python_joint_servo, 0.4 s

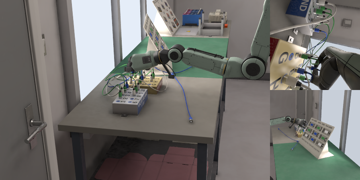R joints 9 7 95 -2 -29 -68, 732 -135 97, 60 -68 -43, 77 63 9, 0, tips 21 43 129, 24 68 131, 8 54 76, -14 52 67. Torso joints 733. Base. Camera 274 1637 673, 23 -91 -35, -97 -23 -4
arm.servo_j([0.151, 0.123, 1.658, -0.034, -0.507, -1.185])
arm.gripper.move(0.000)
arm.move_thumb(0.021, 0.043, 0.129)
arm.move_index(0.024, 0.068, 0.131)
arm.move_middle(0.008, 0.054, 0.076)
arm.move_ring(-0.014, 0.052, 0.067)
torso.move(0.733)
base.move(0.000, 0.000, 0.000)

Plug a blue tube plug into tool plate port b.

arm.servo_j([0.147, 0.117, 1.615, -0.054, -0.450, -1.174])
arm.move_thumb(0.025, 0.061, 0.120)
arm.move_index(0.028, 0.051, 0.121)
arm.move_ring(-0.014, 0.052, 0.068)
